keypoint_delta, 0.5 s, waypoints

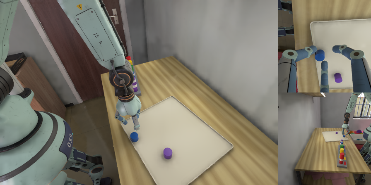R -82 479 361, 0 100 1, 100 0 -4, 44, tips 0 -30 146, 26 15 147, -26 15 147. Base. Camera 551, -7 66 75, 99 11 0

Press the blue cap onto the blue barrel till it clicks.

R502518459505500497496500498t500499500i500500500m500500500 B500500500
